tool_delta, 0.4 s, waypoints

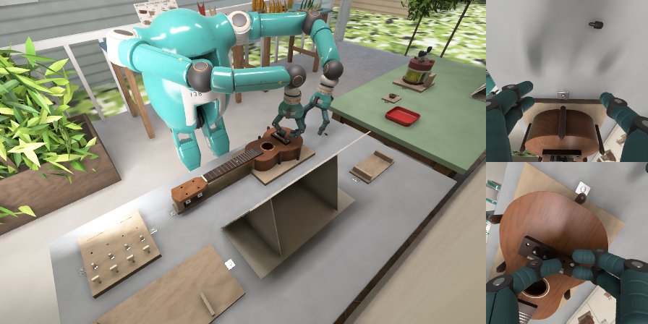R 158 556 748, 0 100 0, 93 0 -37, 12, tips 0 -15 129, 12 14 131, -12 14 131. L 275 588 852, -24 95 -17, 58 0 -82, 89, tips 0 54 145, 12 -53 147, -12 -53 147. Base. Camera 646, -2 68 73, 100 3 0

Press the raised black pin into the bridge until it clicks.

R499498502500500500501t500499500i500500500m500500500 L500500500500500500499t500500500i500500500m500500500
